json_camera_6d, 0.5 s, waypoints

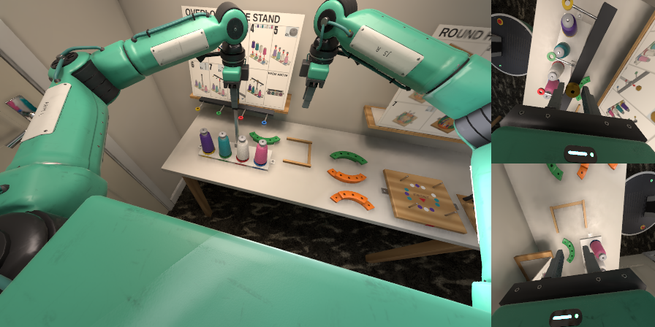R 201 -210 542, -1 59 81, -26 78 -57, 39. L -35 -220 570, 0 59 81, 10 -80 59, 35. Base. Camera 585, 0 -58 -81
{"right": {"position": [0.201, -0.210, 0.542], "rotation": [0.965, 0.218, -0.147, -0.262, 0.779, -0.569], "gripper": 0.039}, "left": {"position": [-0.035, -0.220, 0.570], "rotation": [-0.995, -0.076, 0.059, 0.096, -0.804, 0.586], "gripper": 0.035}, "base": [0.000, 0.000, 0.000]}

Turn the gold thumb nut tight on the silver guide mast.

{"right": {"position": [0.201, -0.211, 0.541], "rotation": [0.965, 0.218, -0.146, -0.262, 0.779, -0.569], "gripper": 0.039}, "left": {"position": [-0.036, -0.220, 0.569], "rotation": [-0.567, 0.665, -0.486, -0.824, -0.458, 0.335], "gripper": 0.035}, "base": [0.000, 0.000, 0.000]}
